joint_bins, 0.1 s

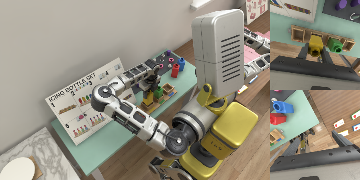R joints 89 109 -72 126 -79 104 -142, 240 -440 177, 0 0 -100, -34 -94 0, 110. L joints 107 19 -101 113 103 -80 88, 340 18 130, 0 1 -100, -5 -100 -1, 41. Torso joints 414. Base. Camera -37 497 947, 43 -43 -79, -70 -71 0

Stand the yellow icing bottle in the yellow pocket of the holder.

128 128 128 128 128 128 128 255 128 127 128 127 128 128 128 73 128 128 128 128
